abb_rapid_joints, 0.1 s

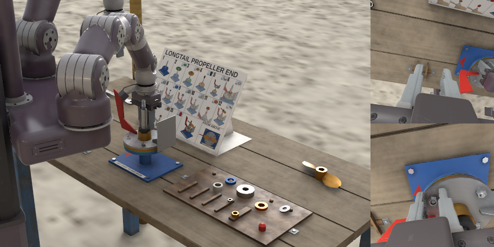R joints -48 68 21 46 0 45 31, 410 202 107, 0 0 -100, 30 -95 0, 23. L joints 33 30 6 103 0 40 -18, 401 414 307, 0 0 -100, 26 -96 0, 30. Torso joints 855. Base. Camera -368 -1420 945, 45 79 -42, 87 -50 0
T_ROB_R: MoveAbsJ [-48.1,68.0,20.6,46.4,0.1,45.1,30.7], vmax, fine, tool0;
T_ROB_R: g_MoveTo 22.6;
T_ROB_L: MoveAbsJ [33.3,30.3,6.3,102.7,0.0,40.5,-18.1], vmax, fine, tool0;
T_ROB_L: g_MoveTo 30.2;
Set_torso [855.4];
Set_base [0.0,0.0,0.0];

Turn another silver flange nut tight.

T_ROB_R: MoveAbsJ [-48.4,67.9,20.7,46.5,0.2,44.6,1.5], vmax, fine, tool0;
T_ROB_R: g_MoveTo 28.6;
